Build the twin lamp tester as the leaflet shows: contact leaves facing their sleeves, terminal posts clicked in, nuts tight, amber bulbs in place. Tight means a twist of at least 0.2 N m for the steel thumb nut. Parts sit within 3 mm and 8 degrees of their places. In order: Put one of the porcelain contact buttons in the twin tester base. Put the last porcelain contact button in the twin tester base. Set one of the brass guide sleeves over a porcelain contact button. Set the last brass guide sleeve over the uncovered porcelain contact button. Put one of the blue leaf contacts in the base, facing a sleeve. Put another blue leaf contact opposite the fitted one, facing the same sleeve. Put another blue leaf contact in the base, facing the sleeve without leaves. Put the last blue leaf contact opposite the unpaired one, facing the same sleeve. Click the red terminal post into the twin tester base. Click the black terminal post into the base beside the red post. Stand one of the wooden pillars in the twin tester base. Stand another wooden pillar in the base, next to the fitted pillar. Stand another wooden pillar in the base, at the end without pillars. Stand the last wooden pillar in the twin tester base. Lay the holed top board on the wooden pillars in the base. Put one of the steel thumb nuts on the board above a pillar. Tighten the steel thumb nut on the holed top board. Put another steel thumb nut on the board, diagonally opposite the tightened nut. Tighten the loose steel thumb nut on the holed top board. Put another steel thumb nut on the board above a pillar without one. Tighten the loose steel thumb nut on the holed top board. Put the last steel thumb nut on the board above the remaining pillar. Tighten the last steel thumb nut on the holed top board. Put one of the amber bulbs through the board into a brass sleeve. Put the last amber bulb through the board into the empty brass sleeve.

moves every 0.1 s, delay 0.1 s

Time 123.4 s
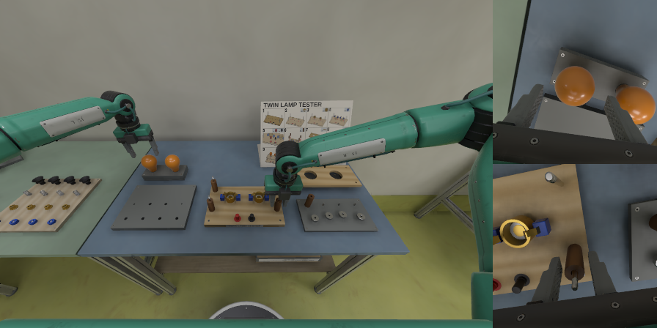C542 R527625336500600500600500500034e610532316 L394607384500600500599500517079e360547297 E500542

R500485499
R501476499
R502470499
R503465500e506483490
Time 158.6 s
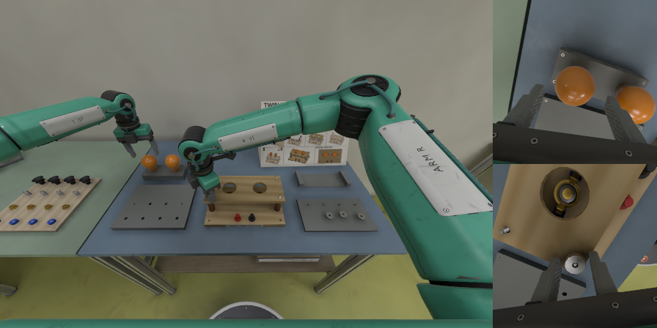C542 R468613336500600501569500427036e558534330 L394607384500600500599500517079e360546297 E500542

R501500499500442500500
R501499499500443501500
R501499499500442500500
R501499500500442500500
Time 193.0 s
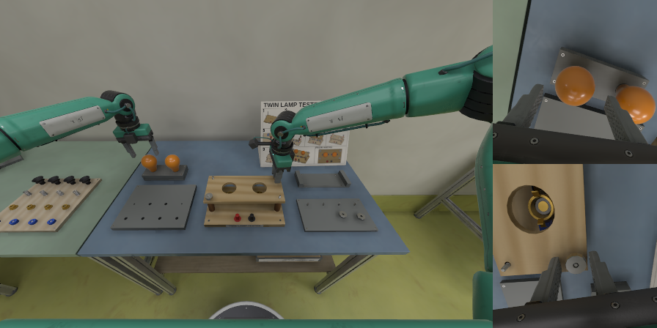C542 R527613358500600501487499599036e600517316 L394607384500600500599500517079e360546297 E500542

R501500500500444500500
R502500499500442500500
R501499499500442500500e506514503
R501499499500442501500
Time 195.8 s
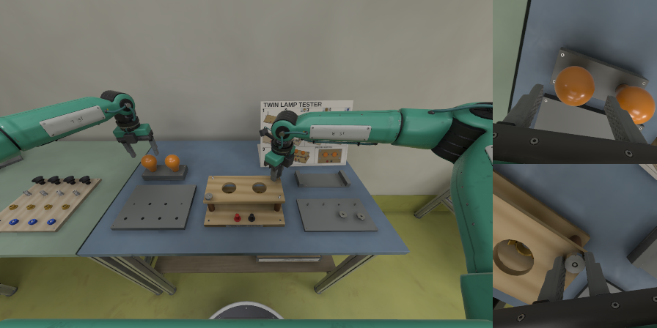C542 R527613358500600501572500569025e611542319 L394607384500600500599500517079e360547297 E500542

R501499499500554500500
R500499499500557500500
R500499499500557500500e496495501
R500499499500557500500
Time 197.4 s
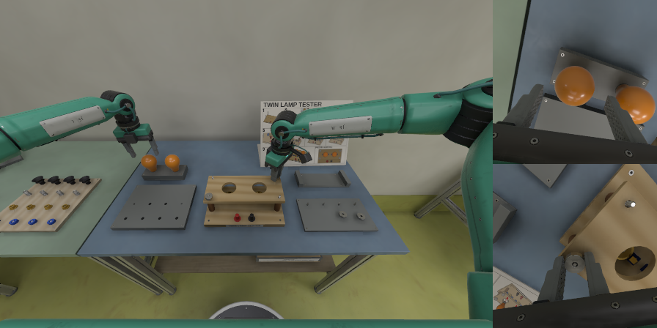C542 R527613358500600500422500437025e607529318 L394607384500600500599500517079e360546297 E500542

R501499498500557500500
R500499498500557500500e493490500
R500499498500557500500
R500499498500554500500
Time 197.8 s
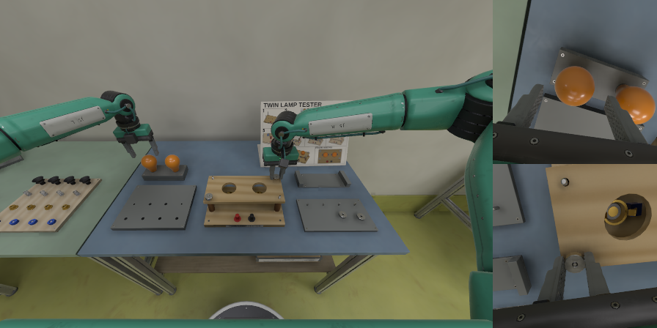C542 R527614358500600501401500513025e605525317 L394607384500600500599500517079e360547297 E500542

R500499499500536500500
hold
hold
hold
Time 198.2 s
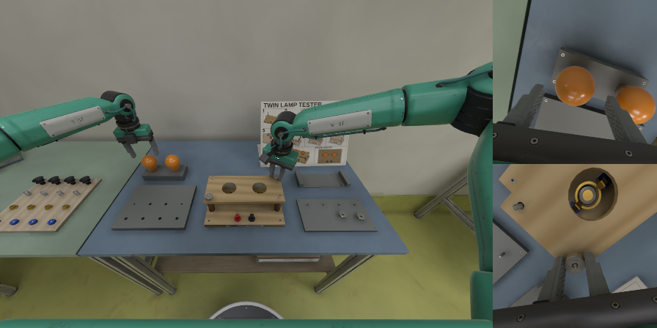C542 R527614358500600501415500552025e604524317 L394608384500600500599500517079e360547297 E500542

R501499499500522500500e495494500
R501499499500544500500
R500499499500554500500
R501499499500551500500e491489499
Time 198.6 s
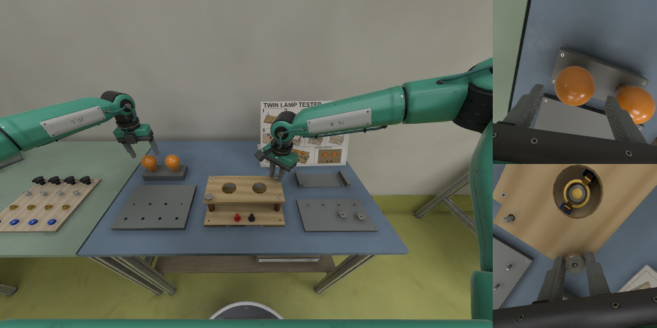C542 R527614358500600501434499575026e602521317 L394608384500600500599500517079e360547297 E500542

R501499499500533500500
hold
R501499499500503500500
hold
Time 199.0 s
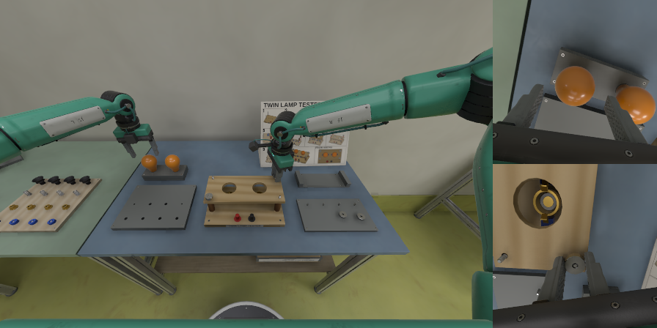C542 R527614358500600501476499597025e600518316 L394607384500600500599500517079e360547297 E500542

hold
R501499499500500500510
hold
hold
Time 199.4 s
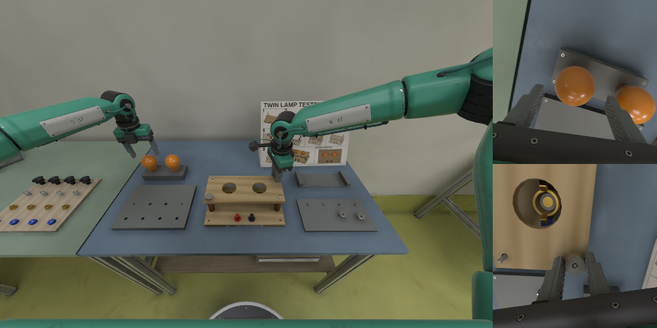C542 R527614358500600501476499597035e600518316 L394607384500600500599500517079e360547297 E500542

hold
R501498498
R501488498500497500500
R504478498500491500500
R513475494500476501500
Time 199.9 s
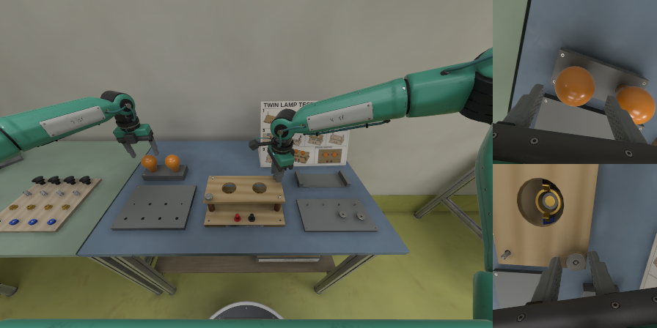C542 R527611358500600501473499596035e601517316 L394607384500600500599500517079e360547297 E500542

R524480488500462501500
R537494482500456500500
R546509477500456500500e543515479
R549518475500457500500e544518476
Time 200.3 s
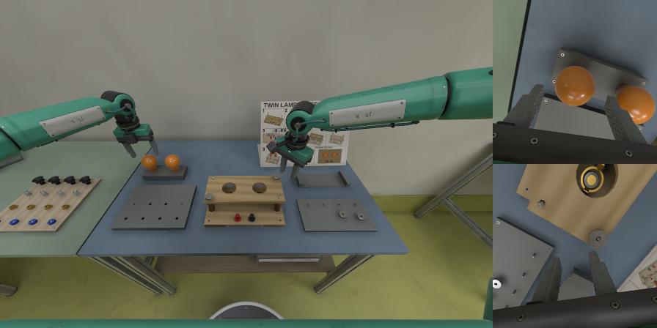C542 R541607351499600500423499564035e617519307 L394607384500600500599500517079e360547297 E500542

R549519475500457500500e545520472
R549519475500457500500e544527470
R550518475500458500500e545535466
R550518475500458500500
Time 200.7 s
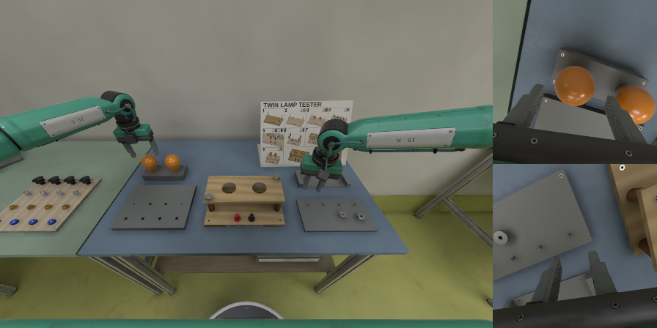C542 R559614343499600500401499515035e631526298 L394607384500600500599500517079e360547297 E500542

R550519475500458500503
R548520475500459499500e534531457
R544520477500463499500e530534457
R531518484500471500500e519527470
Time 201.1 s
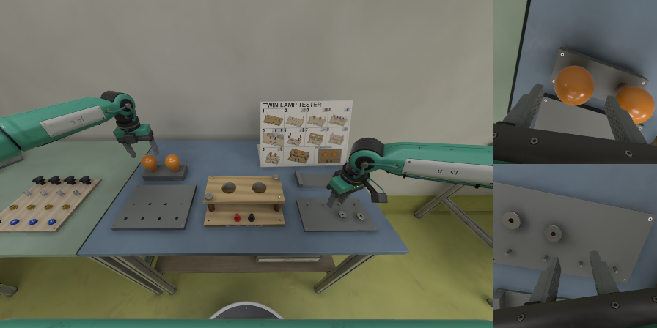C542 R581623332500600500412500452038e651544275 L394607384500600500599500517079e360547297 E500542

R516514492500479500500
R505507497500489499500
R500502499500496499500
R499499499
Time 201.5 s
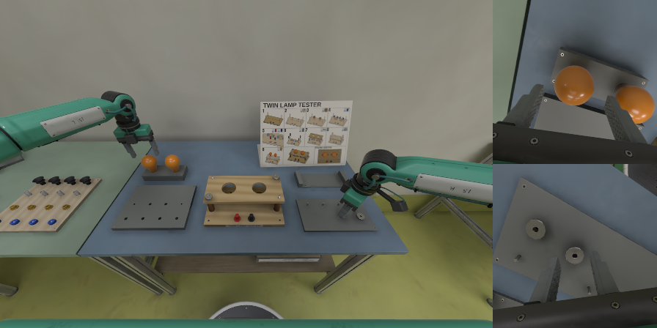C542 R585627330500600500423500436038e654548271 L394608384500600500599500517079e360547297 E500542

hold
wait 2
R499500499
hold
hold
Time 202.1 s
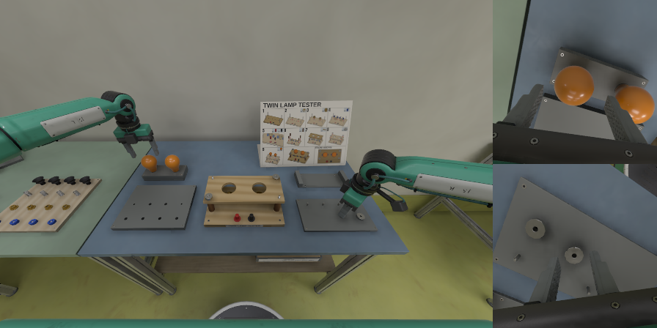C542 R585627330500600500423500436038e653548271 L394607384500600500599500517079e360547297 E500542

hold
R500501500500498500500
R500503500500495500500
R500506500500493500500
R500509499500493500500
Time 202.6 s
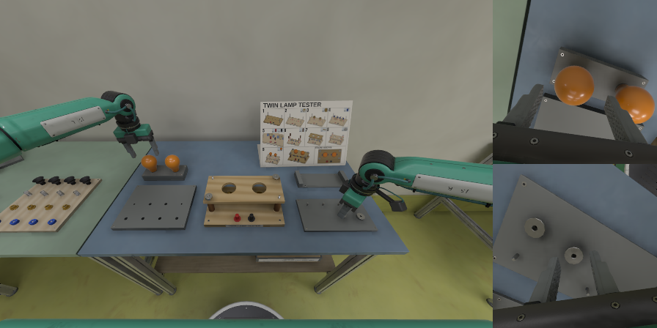C542 R585628330500600500426500433038e653548272 L394607384500600500599500517079e360547297 E500542

R501511499500495500500
R501511499
R500507499
hold
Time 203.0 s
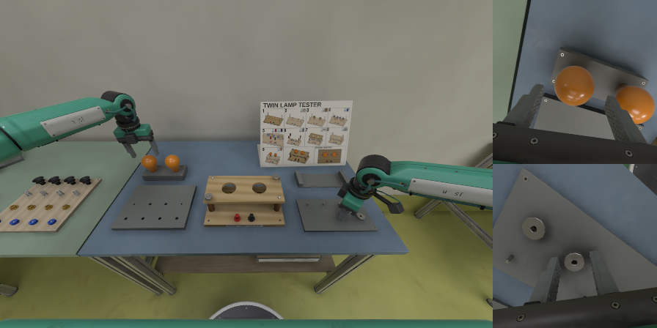C542 R585633330500600500431500428038e653549273 L394607384500600500599500517079e360547297 E500542

hold
R500499499501500500470
hold
hold
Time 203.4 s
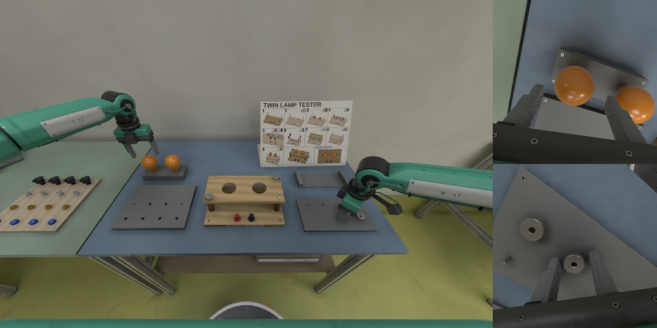C542 R585633330500600500431500428025e653549273 L394608384500600500599500517079e360547297 E500542

hold
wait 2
R499488500500495500500
R497476500500488500500
R487466503500474500500e496487507
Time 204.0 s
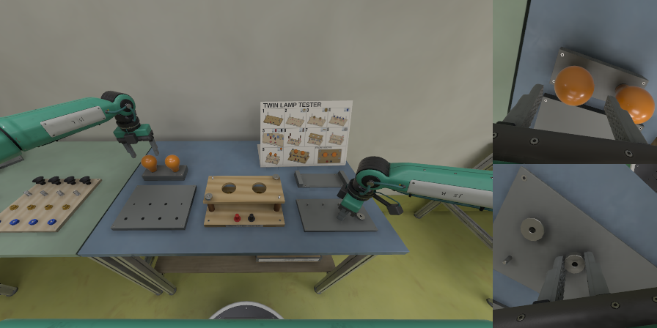C542 R585632330500600500432500426025e653549272 L394608384500600500599500517079e360547297 E500542

R475463505500463500500e489481519
R461469509500459500500e480479534
R451479511499459500500e473481544
R446486512499461500500e466482549
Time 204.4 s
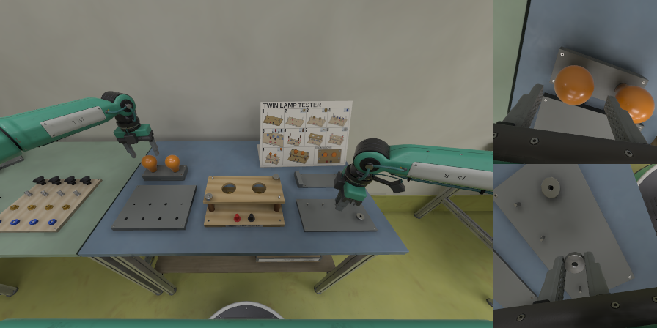C542 R573618333500600501479501402025e646541284 L394608384500600500599500517079e360547297 E500542

R446489511500462501500
R447489511500463501500
R447489511500463501500
R446489512500463501500e457491539
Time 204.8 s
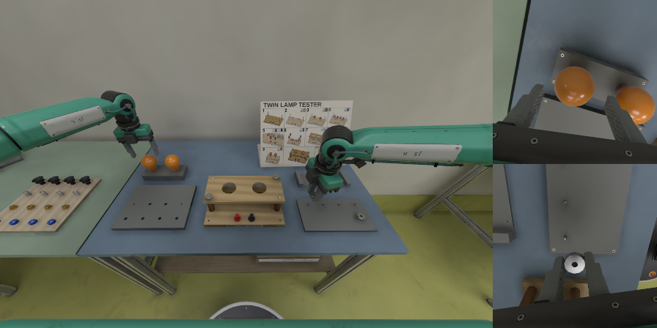C542 R553613337500600500528500404025e635536298 L394607384500600500599500517079e360547297 E500542

R446489512501462501500
R447489512501463501500
R447489512500463500500
R447489512500463500500e452499528
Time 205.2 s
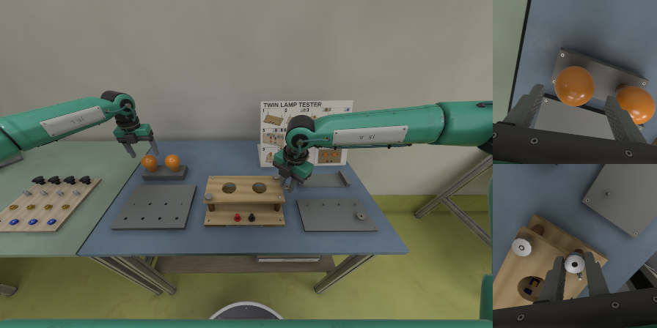C542 R528608344500600500578500437025e612533316 L394607384500600500599500517079e360547297 E500542

R447489512500462501500e450499525
R447488512501462501500
R447489511501463501500
R447489512501463500500
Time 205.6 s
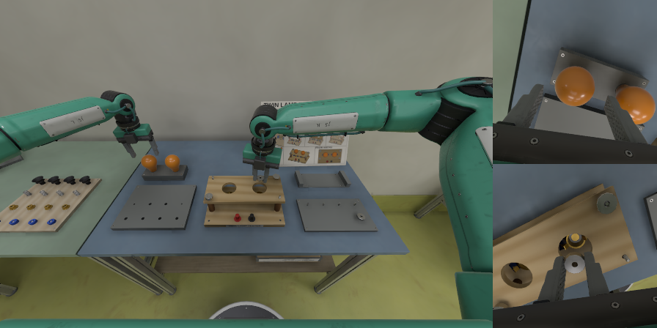C542 R508604348500600500598500480025e597532323 L394607384500600500599500517079e360547297 E500542

R447489512500462500500
R448488512501462501500
R448490512501462501500
R450494511501462501500e449506505
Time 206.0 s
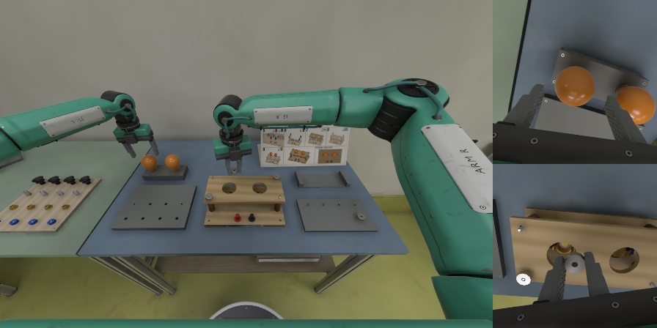C542 R486600353500600500594500533025e576535330 L394608384500600500599500517079e360547297 E500542

R455501510501463500500
R472509506501472500500
R489515502501482501500
R500511500501492501500
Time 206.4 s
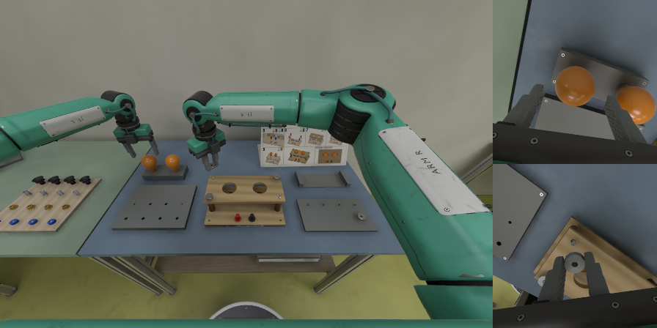C542 R468601358500600500567500574025e557538331 L394608384500600500599500517079e361547297 E500542

R503504499
hold
hold
R501507499499498500500
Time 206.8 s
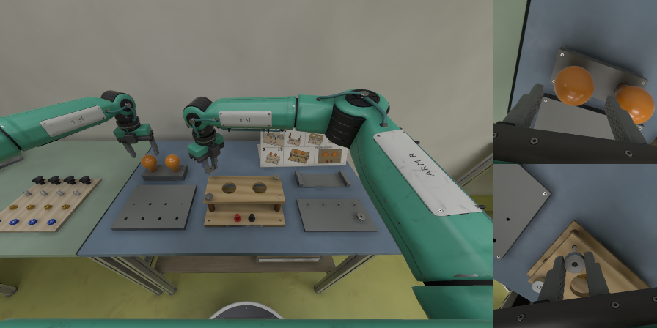C542 R467604358500600501561500579025e557540332 L394607384500600500599500517079e360547297 E500542

R502514499499495500500
R502516499500495500500
R501512498500496500500
R501510498
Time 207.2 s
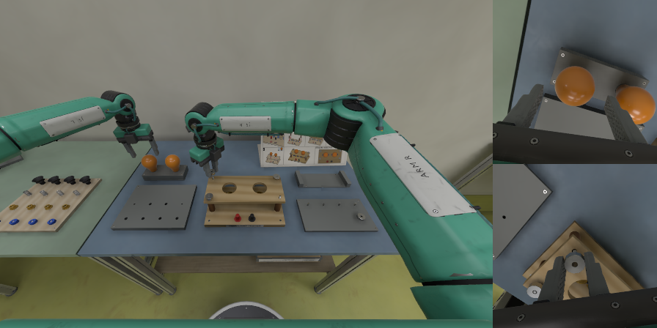C542 R467608358500600500557500582025e557543332 L394607384500600500599500517079e360547297 E500542

R501508499500499500500
R501507499
R501508499
hold
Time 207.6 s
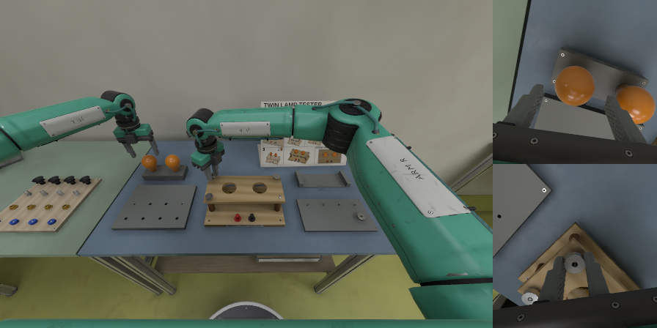C542 R467612358500600500555500583025e557546332 L394607384500600500599500517079e360547297 E500542

R500501499
hold
hold
R500501499500523501500
R500501499500546500500
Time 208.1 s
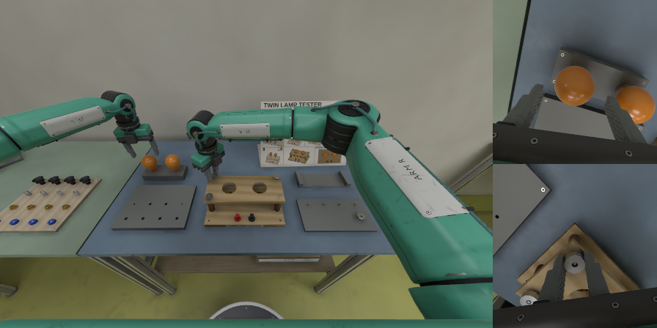C542 R467613358500600500557500582025e557546333 L394607384500600500599500517079e360547297 E500542

R500501499500558500500
R500501499500558500500e497494499
R501501499500558500500
R501501499500559500500
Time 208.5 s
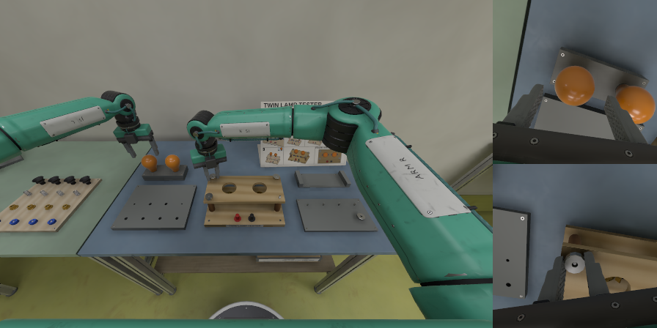C542 R467613358500600500597500525025e556544332 L394607384500600500599500517079e360547297 E500542

R501501499500559500500
R501501499500559500500e496491498
R501501499500559499500
R501501499500559499500
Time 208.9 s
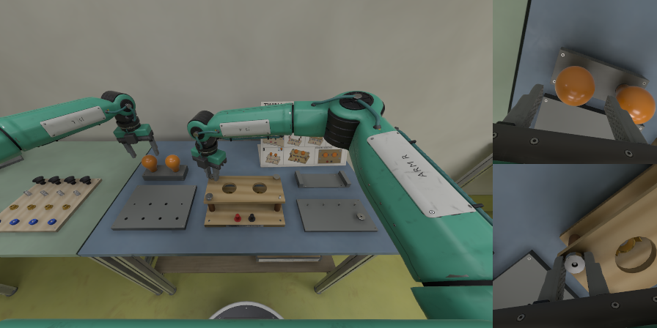C542 R467613358499600500584501446025e556540332 L394608384500600500599500517079e360547297 E500542

R501501499500558499500
R501501499500559500500
R501501499500559500500
R501501498500559499500e492490497
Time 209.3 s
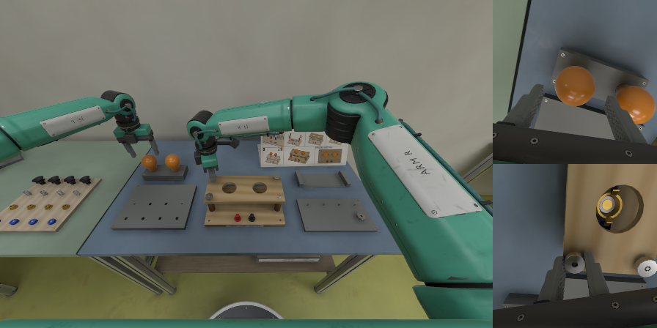C542 R467613358499600500506500400025e554536331 L394607384500600500599500517079e360547297 E500542

R502501498500558499500
R501501498499558500500
R501501498499559500500e492489496
R501501498500559499500
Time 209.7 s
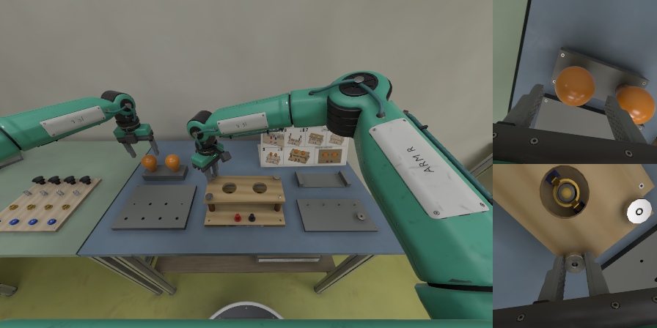C542 R467613358499600500430499429025e552530329 L394607384500600500599500517079e360547297 E500542

R501501498500558499500
R501501497499559499500
R501501497499559500500
R501501497500558500500
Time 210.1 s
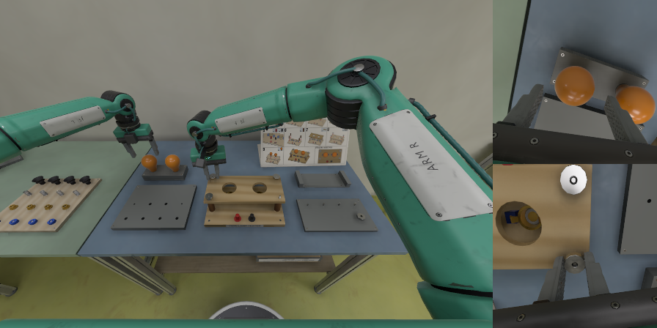C542 R467613358499600500400499504025e549524326 L394607384500600500599500517079e360547297 E500542

R501501497500558499500
R501501497499559499500e485486492
R501501497499558499500
R500501497499555499511e491497497
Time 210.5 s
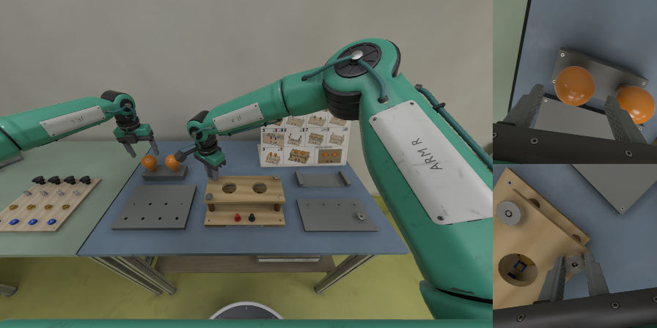C542 R467614358499600500436499577025e544517323 L394607384500600500599500517079e360547297 E500542

R500501497499537499500
R500501498499513500500
R501498500500482500500
R502498499500457501500
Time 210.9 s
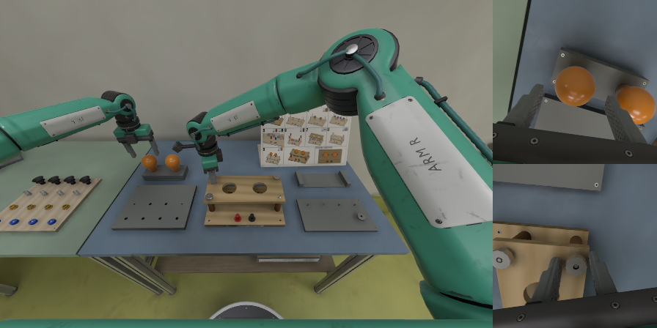C542 R467614358500600500473500596036e544518323 L394608384500600500599500517079e360547297 E500542

R502499499500445501500
R501499499500442501500
R500499499501442501500
R501499499501442501500
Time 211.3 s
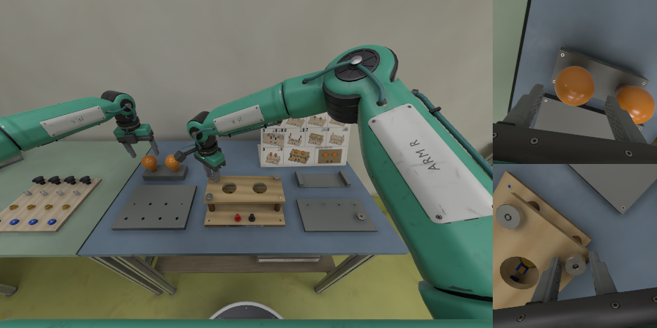C542 R467614358500600500412500547036e549525327 L394607384500600500599500517079e360547297 E500542

R501499499500442500500
R501499499500442500500
R501499499500442501500
R501500499500443501500
